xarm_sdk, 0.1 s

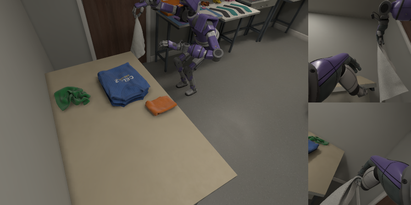R 695 -66 1087, 32 -8 -94, 91 -23 33, 0, tips 16 43 122, 21 56 125, 4 55 124, -13 51 122. L 547 135 869, 67 -61 -42, -61 -14 -78, 56, tips 15 -12 125, 21 -82 125, 4 -82 125, -13 -82 122. Base. Camera 1343 1403 1697, -34 -59 -73, -88 48 2
right.set_servo_cartesian([695.5, -65.5, 1086.9, 160.6, -0.2, 76.0])
right.set_gripper_position(0)
right.move_thumb(16.5, 42.6, 122.4)
right.move_index(20.6, 56.1, 125.3)
right.move_middle(4.1, 54.6, 124.1)
right.move_ring(-12.7, 51.1, 121.8)
left.set_servo_cartesian([547.3, 134.6, 869.3, -118.4, -27.9, -117.9])
left.set_gripper_position(491)
left.move_thumb(14.6, -11.8, 124.6)
left.move_index(21.3, -82.1, 125.5)
left.move_middle(3.6, -82.4, 125.3)
left.move_ring(-12.8, -82.4, 121.7)
base.move(0.0, 0.0, 0.0)

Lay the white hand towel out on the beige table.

right.set_servo_cartesian([694.6, -65.0, 1084.9, 160.7, 0.3, 71.4])
right.move_thumb(17.6, 58.3, 115.5)
right.move_index(19.7, 43.3, 120.3)
right.move_middle(3.8, 50.6, 123.0)
left.set_servo_cartesian([547.1, 122.8, 862.6, -116.9, -33.0, -113.6])
left.set_gripper_position(495)
left.move_thumb(14.6, -11.9, 124.6)
left.move_index(21.3, -82.0, 125.5)
left.move_middle(3.7, -82.7, 125.3)
left.move_ring(-12.8, -82.6, 121.7)
base.move(0.1, 0.1, 0.0)
